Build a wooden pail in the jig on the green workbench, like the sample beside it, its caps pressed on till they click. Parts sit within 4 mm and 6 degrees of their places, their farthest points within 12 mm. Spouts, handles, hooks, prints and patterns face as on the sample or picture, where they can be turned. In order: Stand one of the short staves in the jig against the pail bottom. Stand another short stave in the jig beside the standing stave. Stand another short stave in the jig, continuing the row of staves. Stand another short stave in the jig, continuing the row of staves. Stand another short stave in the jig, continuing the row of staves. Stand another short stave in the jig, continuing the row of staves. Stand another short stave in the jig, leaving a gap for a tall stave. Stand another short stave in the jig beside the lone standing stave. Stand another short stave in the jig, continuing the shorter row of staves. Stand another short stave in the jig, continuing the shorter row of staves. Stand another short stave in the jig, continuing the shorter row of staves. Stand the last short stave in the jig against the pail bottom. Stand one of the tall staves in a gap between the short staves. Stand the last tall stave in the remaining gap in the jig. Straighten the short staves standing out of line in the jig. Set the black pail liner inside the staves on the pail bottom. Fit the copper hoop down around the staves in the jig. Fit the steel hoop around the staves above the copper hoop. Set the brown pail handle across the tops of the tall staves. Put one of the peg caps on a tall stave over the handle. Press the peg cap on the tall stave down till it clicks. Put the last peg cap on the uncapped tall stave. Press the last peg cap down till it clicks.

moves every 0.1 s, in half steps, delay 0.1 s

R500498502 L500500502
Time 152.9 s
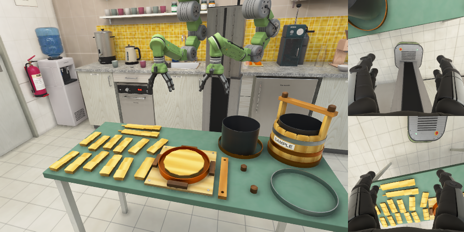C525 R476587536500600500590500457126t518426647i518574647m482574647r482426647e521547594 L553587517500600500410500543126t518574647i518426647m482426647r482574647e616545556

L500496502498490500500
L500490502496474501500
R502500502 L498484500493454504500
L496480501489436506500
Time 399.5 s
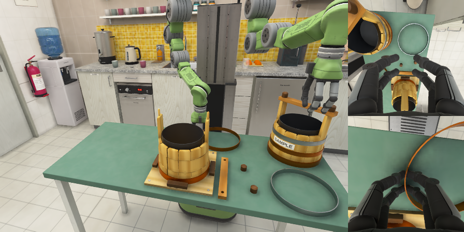C525 R528638477500600500599499488000t519494646i518506646m482505646r482493646e506548546 L609563394500600500478500403029t518523647i518478647m482477647r482522647e605515470

R474498520
R492498508
hold
hold
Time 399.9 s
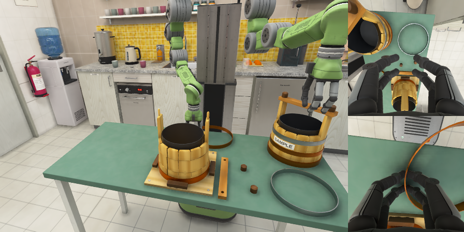C525 R522638481500600500599500488000t519494646i518506646m482505646r482493646e505547552 L609563394500600500478500403029t518523647i518478647m482477647r482522647e605515470

Rt500515491i500476486m500478487r500523486 Lt500502500i500497500m500498500r500503500
Rt500505497i500491496m500492496r500508496 Lt500505500i500494500m500495500r500506500
Rt500499500i500501500m500501500r500499500
Rt500499500r500499500
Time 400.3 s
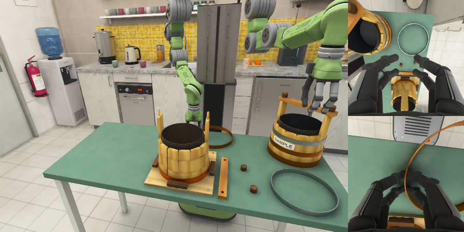C525 R522638481500600500599500488000t519493646i518506647m482505646r482493646e505547551 L609563394500600500478500403033t518525647i518476647m482476647r482525647e605515470

Rt500499500i500502500m500502500r500499500
Rt500498500i500502500m500502500r500499500
Rt500495500i500507500m500507500r500495500
Rt500488500i500512500m500513500r500488500
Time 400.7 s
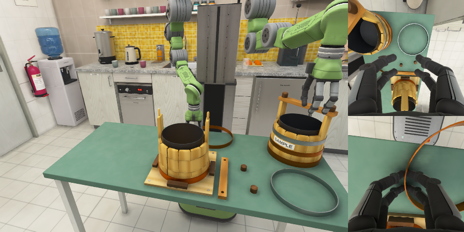C525 R522638481500600500599500488002t519491646i518509647m482508647r482490647e505547551 L609563394500600500478500403040t518528647i518472647m482472647r482528647e605515470

Rt500484500i500516500m500517500r500484500
Rt500486500i500515500m500516500r500485500
Rt500491500
hold
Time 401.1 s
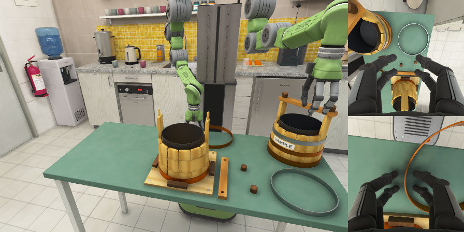C525 R522638481500600500599500488034t519474646i518524647m482525647r482475647e505547551 L609563394500600500478500403040t518528647i518472647m482472647r482528647e605515470

hold
hold
R498496502 L497500505
R498484502 L489514515500504500500
R498468502e498500511 L478534529500508500500e496508509
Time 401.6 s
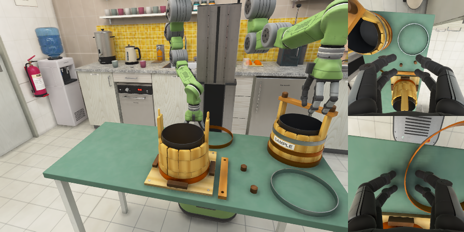C525 R522637481500600500599500488039t519472646i518528647m482528647r482472647e505547552 L609563394500600500478500403040t518528647i518472647m482472647r482528647e605515470

R499454504500496500500 L462558549502512502500
R499450506500490498500 L449576567500514502500
R499464515500478498500 L443586576500516500500
R496478521500464500500 L444588580500518500500
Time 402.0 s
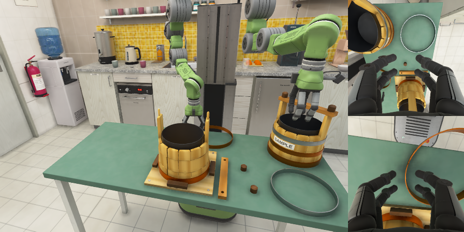C525 R522629482500600500600500492040t519472646i518528647m482528647r482472647e504545555 L602575403499600501470500405040t518528647i518472647m482472647r482528647e603521479

R496486528500450500500 L445588586500518502500
R497486531498440500500 L448586589500516502500
R496486536498436500500 L453580594502514502500
R496486536498436498500 L457576602502514502500
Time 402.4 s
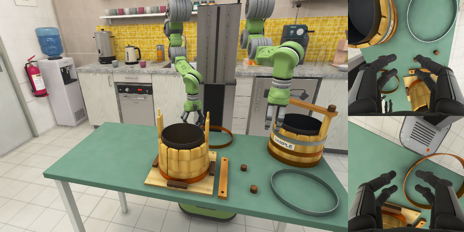C525 R521625487501600499597499525040t519472646i518528647m482528647r482472647e503543560 L591593420499600500458500409040t518528647i518472647m482472647r482528647e600532497

R496486536500436498500 L460574605500514502500
R496488536498438500500 L462572607500514502500
R496492529498446500500e494492520 L464570604500514502500e519556584
R497498523498458500500 L464570598500512502500
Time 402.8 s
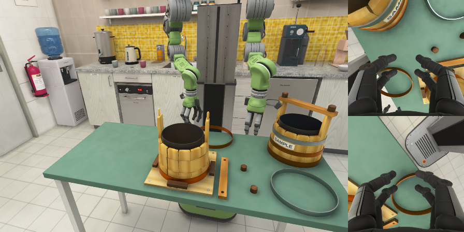C525 R520622494502600498575500566040t519472646i518528647m482528647r482472647e501542568 L582609442499600501449500414040t518528647i518472647m482472647r482528647e601538515

R497518515500472500500 L472568576500510502500
R498538509500484500500 L482566549502508502500
R500544502500492500500 L491562525
R500536500 L497554507500500502500
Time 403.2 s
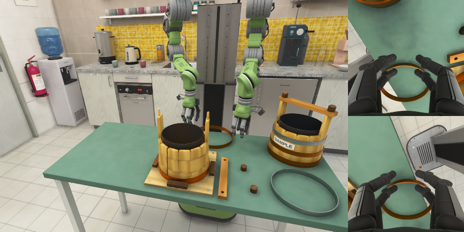C525 R519626498502600498558500581040t519472646i518528647m482528647r482472647e500543571 L576623458498600502443501418040t518528647i518472647m482472647r482528647e606546527

R500520500 L500530498
R500508500 L500510500
hold
L500498502
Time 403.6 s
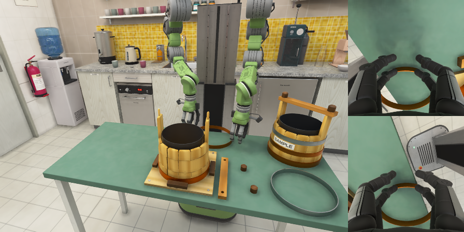C525 R519631498502600498557500582040t519472646i518528647m482528647r482472647e501544570 L575631459498600502443501418040t518528647i518472647m482472647r482528647e606549526

R500498502
hold
L502500498
hold
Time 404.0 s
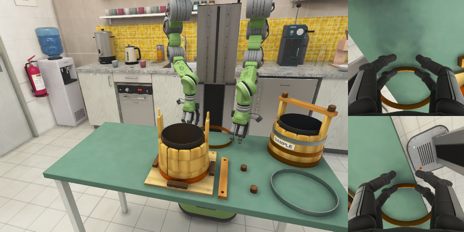C525 R519631498502600498557500582040t519472646i518528647m482528647r482472647e501544570 L575631459497600502443500418040t518528647i518472647m482472647r482528647e606549526

hold
hold
R502516500 L498516500
R503532497e501526494 L496532499498500500500e499504496
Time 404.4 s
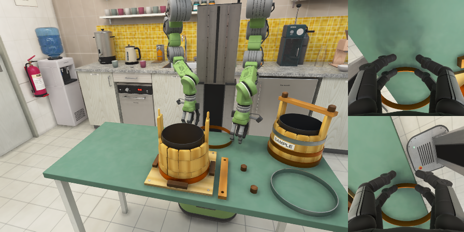C525 R519631498502600498557500582040t519472646i518528647m482528647r482472647e501544570 L575631459497600502443500418040t518528647i518472647m482472647r482528647e605549526

R505534495 L494536501
R507528494 L495528503
R509516494 L491516506
R511506494500502500500 L490506508
